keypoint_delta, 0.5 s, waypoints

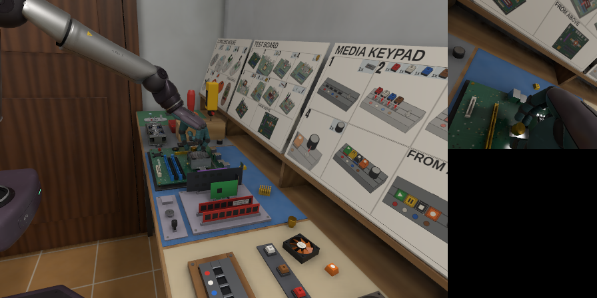R -80 321 780, -1 100 -1, 100 1 1, 24, tips 15 27 124, 23 66 126, 6 67 126, -10 40 66, -21 39 59. Base. Camera 372, 2 38 92, 100 -6 0

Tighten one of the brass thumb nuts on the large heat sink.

R500499499517501462487500539t501499500m499499500r500501499l500500500 B500500500
